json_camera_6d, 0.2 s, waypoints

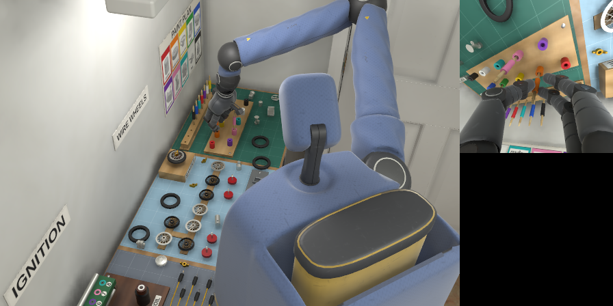R -41 -119 1897, -14 48 86, -70 57 -43, 8, tips 0 -14 176, 15 22 178, -15 12 179. Base. Camera 1249, 1 -75 -66
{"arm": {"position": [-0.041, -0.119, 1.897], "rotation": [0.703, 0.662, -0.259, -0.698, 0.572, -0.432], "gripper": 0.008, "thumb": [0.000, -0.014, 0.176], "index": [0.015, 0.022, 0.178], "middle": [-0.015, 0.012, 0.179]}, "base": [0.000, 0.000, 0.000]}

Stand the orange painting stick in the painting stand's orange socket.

{"arm": {"position": [-0.041, -0.119, 1.898], "rotation": [0.703, 0.662, -0.259, -0.698, 0.572, -0.432], "gripper": 0.006, "thumb": [0.000, -0.014, 0.177], "index": [0.015, 0.022, 0.178], "middle": [-0.015, 0.012, 0.178]}, "base": [0.000, 0.000, 0.000]}
